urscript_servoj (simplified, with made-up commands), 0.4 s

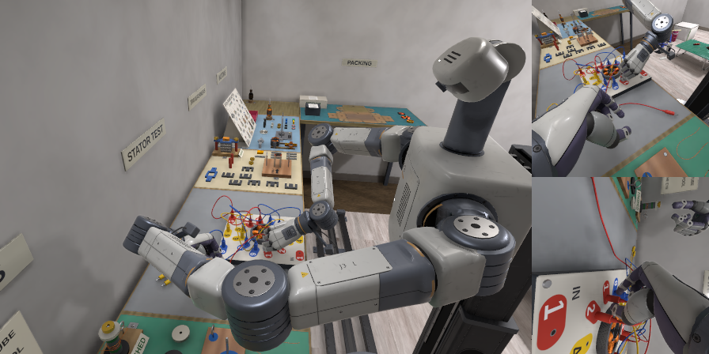R joints 75 36 -120 126 -3 -77 50, 467 -104 52, 57 -40 -72, 58 82 0, 7, tips 15 31 124, 16 63 125, 6 43 70, -10 40 61, -22 39 56. L joints 80 28 -91 57 132 -88 -57, 549 132 155, -50 1 -87, 2 100 0, 9, tips 16 -30 124, 15 -64 125, 7 -43 74, -10 -41 66, -21 -39 60. Torso joints 719. Base. Camera 300 658 744, 21 -85 -48, -97 -25 3
right: servoj([1.3007, 0.6203, -2.0946, 2.1980, -0.0469, -1.3401, 0.8658])
right: rq_move(237)
right: set_thumb([0.015, 0.031, 0.124])
right: set_index([0.016, 0.063, 0.125])
right: set_middle([0.006, 0.043, 0.070])
right: set_ring([-0.010, 0.040, 0.061])
right: set_little([-0.022, 0.039, 0.056])
left: servoj([1.4050, 0.4926, -1.5829, 0.9871, 2.2984, -1.5418, -0.9915])
left: rq_move(232)
left: set_thumb([0.016, -0.030, 0.124])
left: set_index([0.015, -0.064, 0.125])
left: set_middle([0.007, -0.043, 0.074])
left: set_ring([-0.010, -0.041, 0.066])
left: set_little([-0.021, -0.039, 0.060])
set_torso([0.719])
set_base([0.000, 0.000, 0.0000])

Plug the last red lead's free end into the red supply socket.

right: servoj([1.4742, 0.6810, -1.9809, 2.3117, 0.2625, -1.2718, 0.7901])
right: rq_move(236)
right: set_index([0.016, 0.062, 0.125])
right: set_middle([0.006, 0.043, 0.074])
right: set_ring([-0.010, 0.040, 0.065])
right: set_little([-0.021, 0.039, 0.059])
left: servoj([1.3703, 0.4936, -1.6144, 1.2529, 2.2587, -1.5736, -0.9845])
left: rq_move(231)
left: set_thumb([0.015, -0.030, 0.124])
left: set_middle([0.007, -0.043, 0.075])
